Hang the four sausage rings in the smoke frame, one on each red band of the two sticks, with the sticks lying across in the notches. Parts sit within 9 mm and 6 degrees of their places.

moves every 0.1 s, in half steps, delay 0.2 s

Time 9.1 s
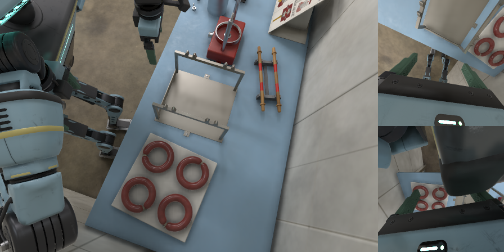C571 R424636310500600500509500600110e436609239 L478638363501600500491500400110e467599437

hold
B502502498
B506507493
B512514486
B517521479
B522527473
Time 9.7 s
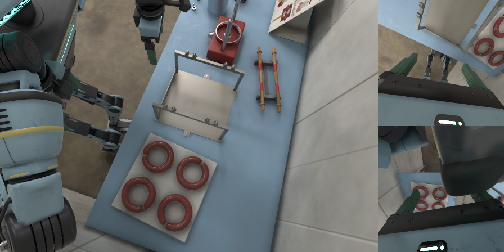C571 R426636311500600500511499599110e436609240 L480638363501600500489500401110e471599438

B526530469
B528532467
B529533467
B528532467
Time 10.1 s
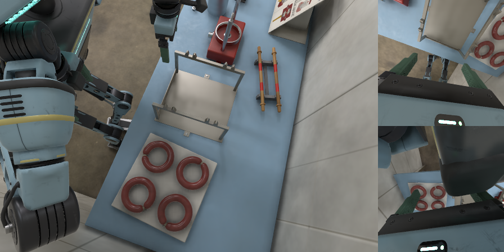C571 R433636318500600500520500598110e437609246 L492638365501600500480500402110e489599440

B525530469
B521525474
B517520480
B512514486
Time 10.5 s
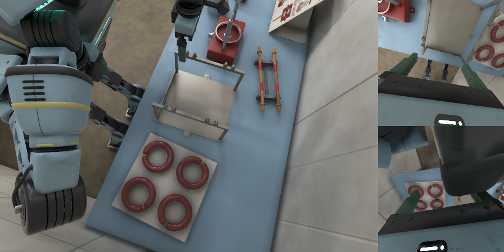C571 R442636324500600500529500596110e438609252 L505638365500600500471500404110e508599440

B506507493
B501502494
B500503487
B501507474
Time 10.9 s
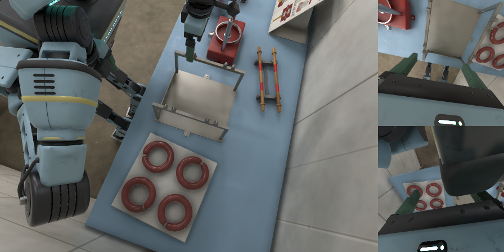C571 R444636326500600500531500595110e439609254 L509638365500600500468500405110e514599440

B503511461
B504515450
B505517440
B505519432
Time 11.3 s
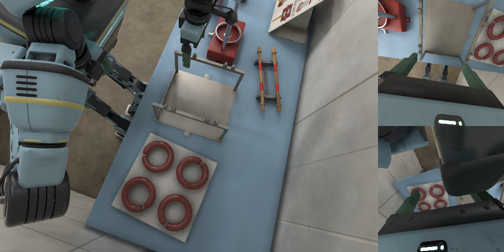C571 R439636325500600500541500591110e426609254 L508638357500600500458500409110e521599431

B506520427
B506521425
B506521423
B506521424
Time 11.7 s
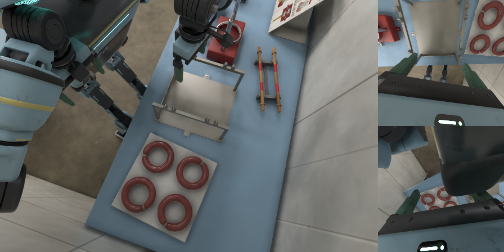C571 R430636326500600500560500580110e403609259 L504638343500600500440500420110e533599412

B506520427
B505519433
B504517440
B504514449
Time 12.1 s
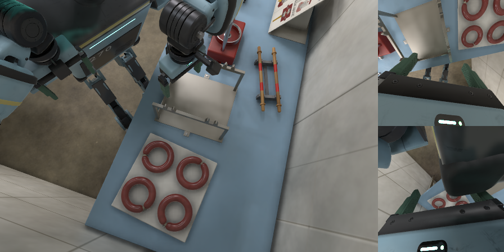C571 R422636328500600500576500565110e380609269 L497638329500600500424500435110e540599390

B503511459
B502508472
B501504484
hold
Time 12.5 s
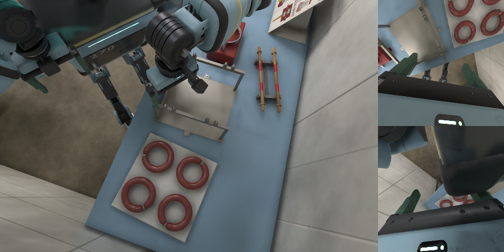C571 R417636331500600500583500555110e368609278 L492638321500600499416500445110e543599377

hold
hold
hold
hold
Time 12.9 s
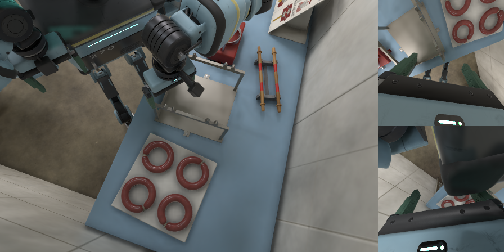C571 R416636331500600500584500554110e367609278 L491638321500600499416500446110e543599376

R500496500e508504497 L500496500
R498486501e528512491 L498484501e502508492
R498470501499500498500e544510490 L498466501499500498500e500508486
R500454500e543498495 L500452500e497492488
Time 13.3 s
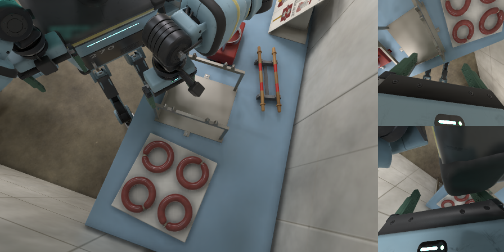C571 R416634331500600500584500554110e370611277 L491636321500600499416500446110e543599375

R501444502497500499500e527474504 L498442501497500499500e491478494
R499444503e504456509 L498442501e491472497
R497446502e487450513 L499444503e488470501
R498452501e481450515 L498450501e488466503
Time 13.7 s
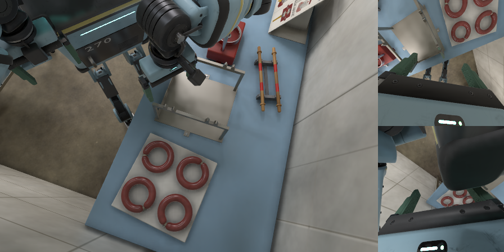C571 R416623331501600498584500554110e375606278 L491624321501600498416499446110e541596374

R500462500e483460514 L498462501e488472503
R500466500e483466514 L500466500499500498500e488476503
R500466500e480464516 L500466500e486476507
R500470500e475466520 L502472499500500500500e483482507
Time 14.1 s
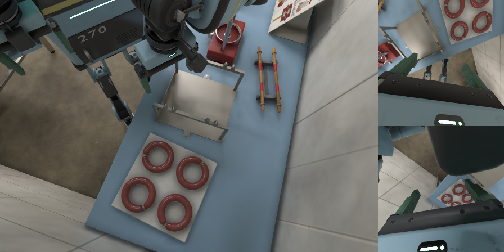C571 R416614331501600498584500554110e372596281 L491615322501600497416500446110e539589375

R502478499503500501500e470474523 L502482496504500502500e481488508
R504492495e478490515 L501502494e485506503
R503504493503500501500 L502512496503500501500e495516496
hold
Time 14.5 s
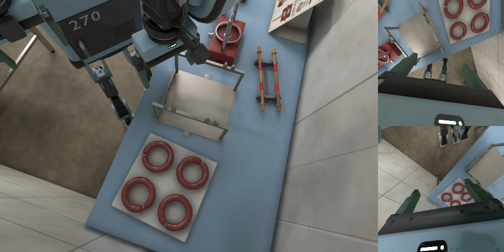C571 R416609331501600499584500554110e366591285 L491610321501600499416500446110e535587376

hold
hold
R499504496500504500460e487498502 L503502505499502498460
R503514483502510499460e471502503 L513512508499504496460e512494514
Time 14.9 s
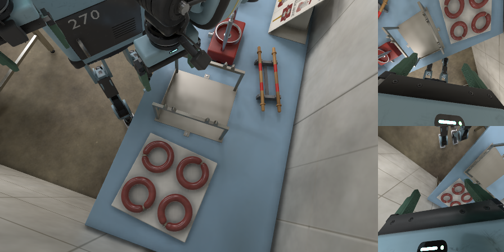C571 R416609331501600500584499554110e366592284 L491612321500600499416500446110e535589375

R508524468504516495460e447504507 L525524515499506491460e522488526
R510534457507522493467e430506511 L533534521499508488460e528484534
R512540451509528492500e425508514 L542542527500510486469e532482541
R515544447509534489500e432518514 L549546530499512484500e534478547
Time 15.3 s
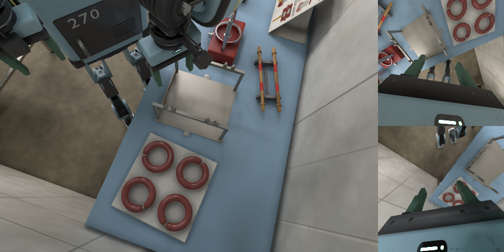C571 R418615324503600503589496545060e356593286 L496617324506600499414505450060e539587380

R516544446509536489500e447528511 L555548531499512484500e532474551
R517544450509536489500 L555548531499512484500e530486548
R517540454509536489500 L555546531499512484500e528504541
R518538459509536489500 L556546532499510484500
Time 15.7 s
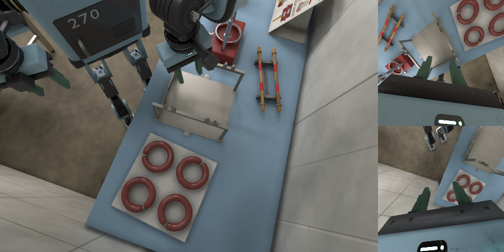C571 R421625313512599509597486520056e345598288 L507627330518598497411515457044e546583390

R517536462509534489500 L556546532500510486500
R519534463509534489500 L556544532501510487500
R518532466509536489500 L554542533501510487500
R518530469509536489500 L555542535502510489500
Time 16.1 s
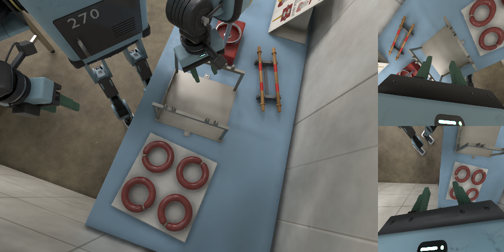C571 R425633304523597512597478493056e339603291 L519637337528596495410525465044e552587399

R517530472509536489500 L558540536503510491500
R518528473509534489500 L557538534502510492500
R517528472508534490500 L556540537503508493500e520514554
R517526472508536490500 L556538537504508495500
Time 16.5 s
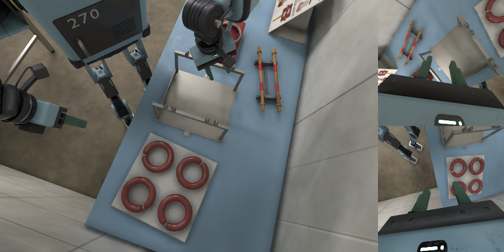C571 R429639298534593512590472466056e335607292 L531646345535594494410532472044e557593410

R518526473509536489500 L556536537502508496500
R516526474510536490500 L556536537503508498500
R516524474510534490500 L556536537504506502500
R516524474509534489500 L555536538505506504500
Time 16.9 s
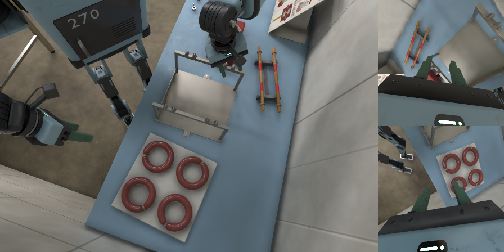C571 R432645292543590508575469441056e333610294 L543655353537593494409535478044e561596422

R515524473508536490500 L555536538505508504500
R514524474508536490500 L555536538503508505500
R515526473509534489500 L555536538504506507500
R515526473509534489500 L555538538506506508500
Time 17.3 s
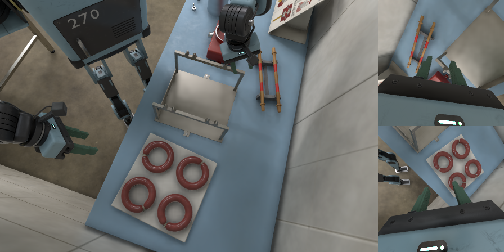C571 R436651286551586501554469422056e332613295 L555662361534594495407533484044e562601436

R514526471509536489500 L553538536504508509500
R514528471509536489500 L553540536502510511500
R515528468508536490500 L552540537503510512500
R515530468508536490500 L552540537505510511500
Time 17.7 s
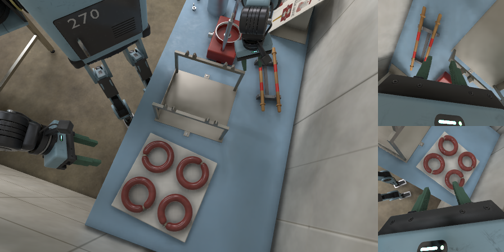C571 R439657280557582493530472409056e331616295 L567671369527596497404527491044e561604446

R515530466509536489500 L552540535505510511500
R514532464509536489500 L551542533503510512500
R513534462508534490500 L545538530501508509500
R515536461508534490500 L537534526502508506500
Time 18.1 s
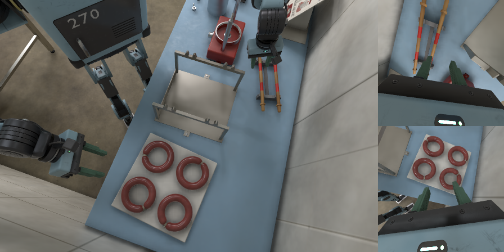C571 R442663273560578483502477403056e333620295 L578680377518598499402518499044e560607452

R516538460509536489500 L526524516502506506500
R516542456509536489500 L518514512502504503500
R516544453508534487500 L508506504
R518546452507536488500
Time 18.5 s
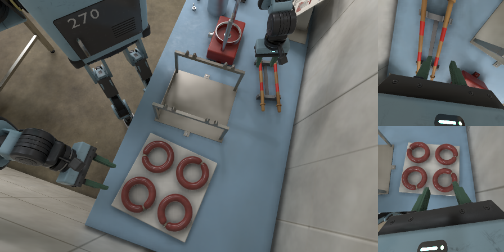C571 R446672264560575473475485404056e337626295 L584685382513599499401513504044e560608453

R520550448508536490500 L500500500
R522552444509534489500e541536496
R522550447508532490500e541532496
R519544453506528491500
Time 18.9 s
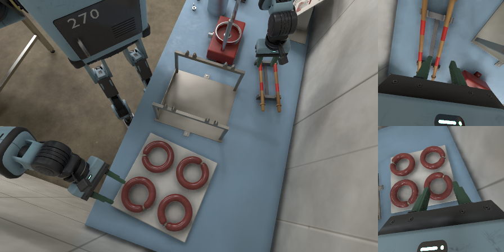C571 R450683253558572462450494413056e344634295 L584686382514599500401514504044e560608453

R515534466504520495500
R509522477502512496500
R505510489
hold
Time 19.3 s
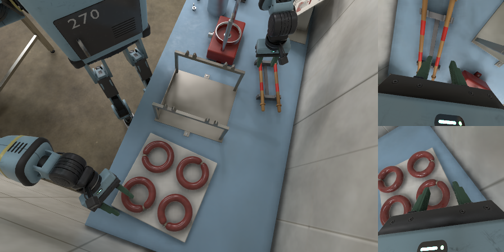C571 R453690245555571456437500422056e351640295 L584686382514599500401514504044e560608453

hold
hold
R499508498 L502508499
R499518496 L503518498
R501534494 L504532499500502500500e502502489
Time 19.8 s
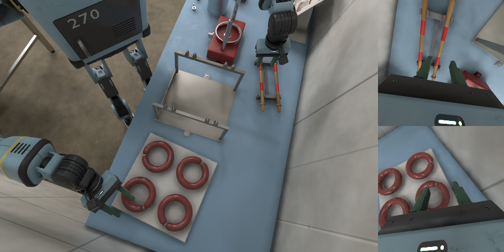C571 R453691245555571456437500422056e351640295 L584686382514599499401514504044e560608453

R501546494500502500500 L507544500
R499554496 L511554498
R499556496 L511562498
R499546496 L511558498
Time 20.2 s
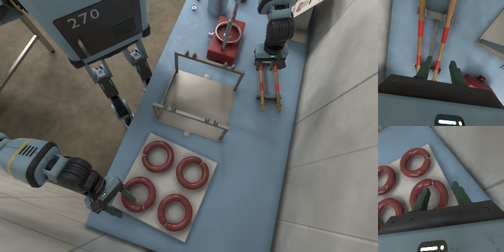C571 R454700244554571455437500423056e353644296 L586695382514599499401514505044e561610450

R501536497 L509550499
R500522500 L504540499
R500514500 L503530501
R500506500 L503518501
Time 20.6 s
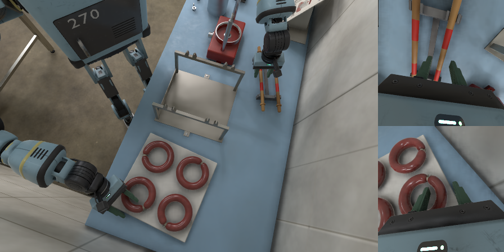C571 R453708243554571455437500423056e356648298 L588706381513599500401513505044e561614446

L503512501
hold
hold
R500500500500500500466 L500500500500500500460
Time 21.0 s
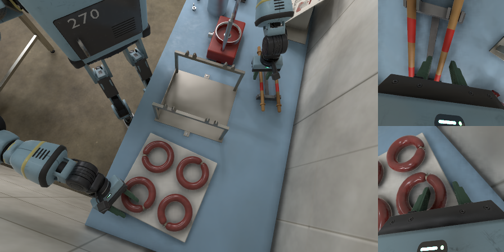C571 R454709243554571455437500423056e356648298 L588709381514599499401514505044e561615444

L500500500500500500460
L500500500500500500460
hold
hold
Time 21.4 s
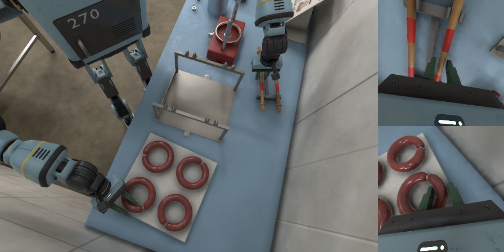C571 R454709243555571455437500423030e356648298 L588709381514599499401514505013e561615444

hold
R500500500500500500491 L500498500
R500496500 L500492500
R500490500 L500482500
R500478500 L500464500499500503500
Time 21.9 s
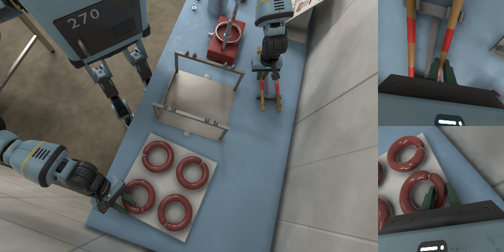C571 R454709243554571455437500423029e356648298 L588709381514599499401514505013e561615445

R501466502 L500446500501500504500e502476513
R507460507503500498500e494478487 L499424498501500504500e501470519
R512458511509500499500e500476486 L499410498500500507500e498470523
R522458519515500497500e510478486 L499398498501500509500
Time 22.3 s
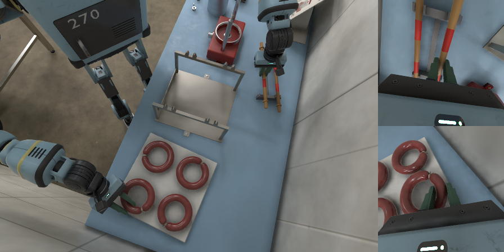C571 R454703244554571456436501423028e354645296 L588698381511599499401511505013e561611448

R531468528521500498500 L498396501501500509500
R536472531525500498500 L500394500501500509500
R540472534527500496500 L497394499501502509500
R540476534527500496500 L487402495501506509500
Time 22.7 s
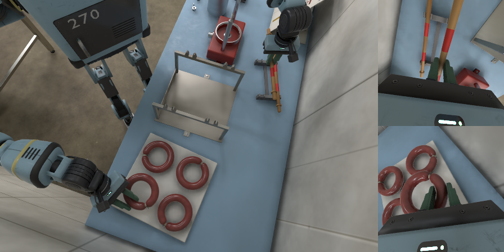C571 R460696249555576466436512424028e358642294 L588675381505600499400505505013e560605453

R541476535528500498500 L472414487500514507500
R541476535528500498500 L454432478502524506500
R542474537527500496500 L437446470502534503500
R541476535527500496500 L419458463501538502500e503480476
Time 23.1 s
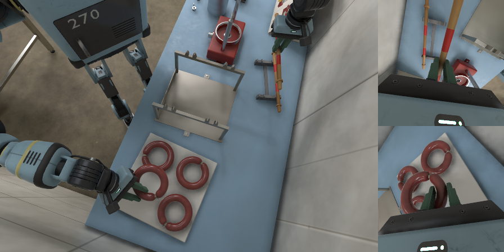C571 R469691256557580482437528428028e365640292 L582656379500600500401500515013e560601453

R540474534527500496500 L410468460500540500500
R541474535528500498500 L406470457500540500500
R541474535528500498500 L406472457501540502500
R541474535527500496500 L406470457501538502500
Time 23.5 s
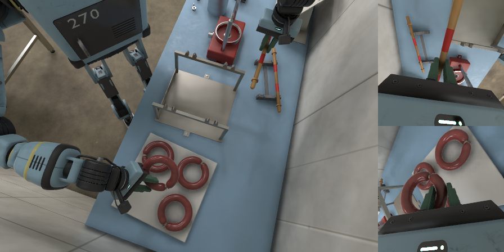C571 R477685264558581498437543435028e373639291 L564649370500600500410500544013e561598447

R540474534527500496500 L406470457498538501500e501478444
R540472534528500495500 L404470458498540501500e498474441
R541472535528500495500 L407470459500540500500e496476437
R541472535527500496500 L417474462501538502500e493480437
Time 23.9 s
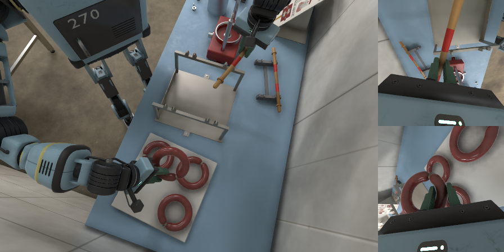C571 R486680272560579514438557446028e381639291 L543642361500600500426500568013e562594435

R540472534526500499500 L430478468501538502500e492482445
R538476535528500498500 L451486478500540500500
R541470535527500496500 L468488485498542501500
R541472535527500496500 L484494494499550503500
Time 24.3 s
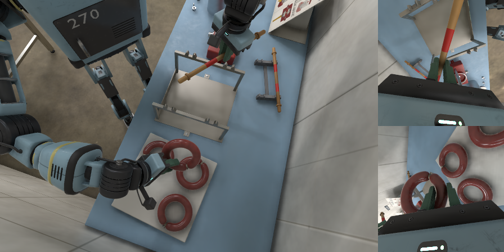C571 R495674279561574530439567458028e390638293 L528637353500600501449500586013e560590423

R541470535527500496500 L494498499498562501500
R541472535527500496500 L500502500500576500500e501504497
R542470534527502496500 L503500501500588500500
R540470534528500498500 L500500500500592500500
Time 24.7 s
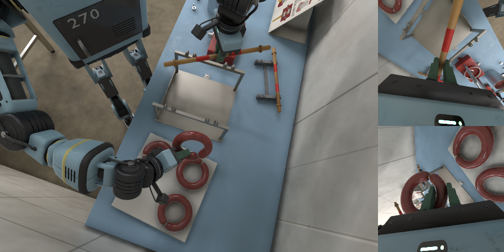C571 R504668287562565543440575472028e399638295 L526637353500600501493499600013e560591421

R536466531528500498500 L500500500498592501500e501504502
R531464532527500496500 L500500500498594501500
R524462532527500496500 L501498502498594501500
R516456528527500496500 L500500500500594500500
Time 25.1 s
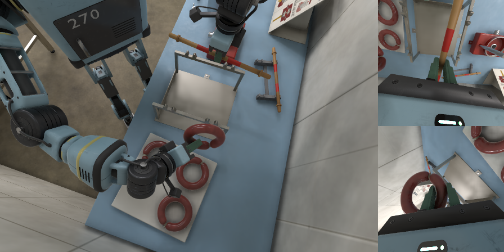C571 R511662294563554555441580489028e408637298 L526637353500600500558500581013e560592421

R511452527527500496500 L500500500500592500500e500500500
R506454523525500498500 L500500500500586500500
R502460521521500498500 L500498500498576501500
R500472514515500497500 L500500500498560501500
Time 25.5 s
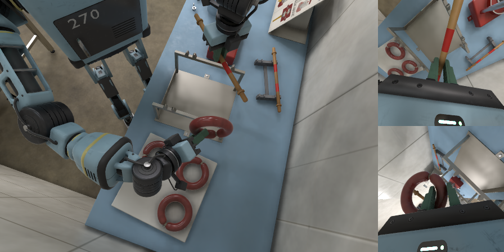C571 R514652300564542564443582504028e410636300 L527637353500600500596499527013e560593420

R500480510511500498500 L500500500500546500500
L498500501500532500500
L500500500500518500500
R500500500 L500500500500508500500
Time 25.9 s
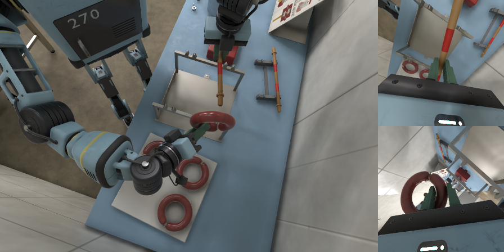C571 R514648302565536568443582511028e410637300 L526637353500600500600500491013e560594420

hold
hold
hold
R501500509
R505502521497502499500
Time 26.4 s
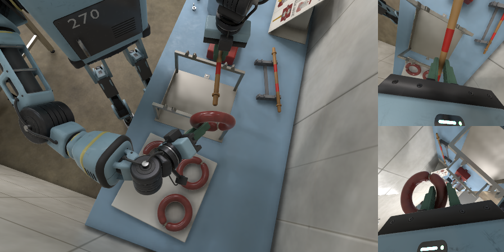C571 R514648302565536567443582511028e410637300 L526637353500600500599500488013e560595420

R506506537497504499500
R508506550497504499500
R509506567497504499500
R509504578497504499500
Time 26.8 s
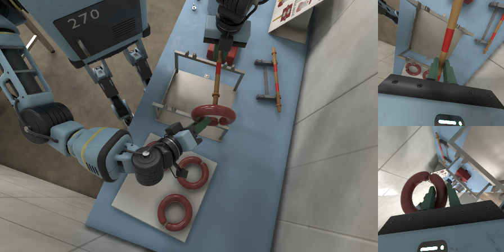C571 R516649309566537565444582511028e408640300 L526637353500600500599500488013e560595420

R510502583
R510500583500500500500
R511500580
R508502576
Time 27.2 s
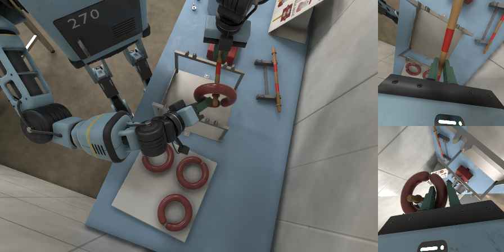C571 R518649326567538563444582511028e406645302 L526637353500600500599500488013e560595420

R507504563
R505508547
R504512531
R502512518
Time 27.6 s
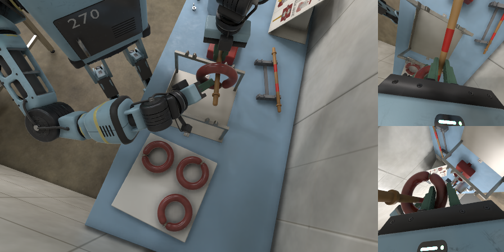C571 R520651340567538563444582510028e407647304 L526637353500600500599500488013e560595420

R500510507
R499508503500500500520
hold
hold
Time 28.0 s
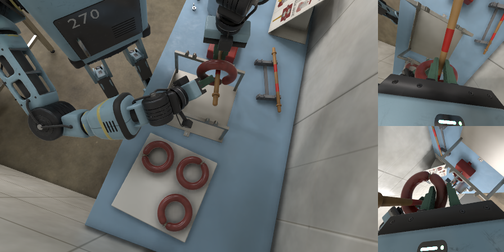C571 R520653342567538564444582511029e407649305 L526637353500600501599500488013e560595420

hold
hold
hold
R494496494
R487494487
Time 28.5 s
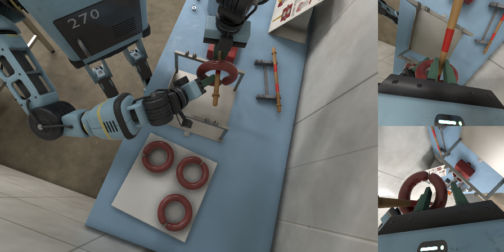C571 R520653343567538564444582511048e407649305 L526637353500600500599500488013e560595420

R479492476497500499500
R474492465496498501508
R472496444490498500500
R472504427483498500500
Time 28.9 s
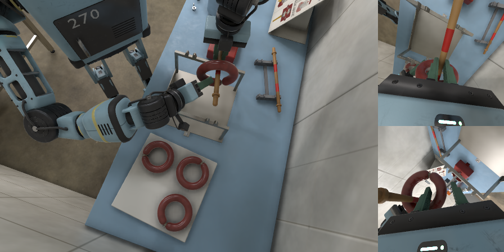C571 R516652338567539563443582509056e404648303 L526637353500600500599500488013e560595420

R473518421474496498500
R475526420470494499500
R473532429466492499500
R470532441463492499500
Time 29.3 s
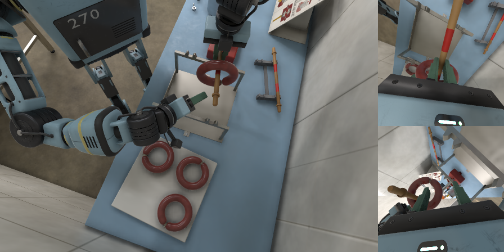C571 R510655321566549558444583493056e399644298 L526637353500600500599500488013e560595420

R465532451463494499500
R461530456462494497500
R460530459462494497500
R461530461463494499500
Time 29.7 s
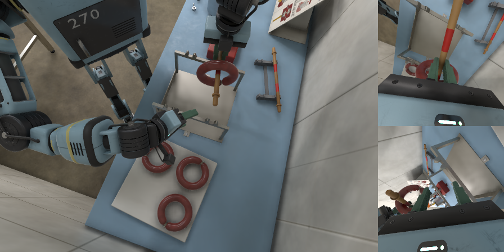C571 R503661310564562545447578468056e392641294 L526637353500600500599500488013e560595420

R461528461463492499500
R462528458463492499500
R462528458462494497500
R462528458463494499500
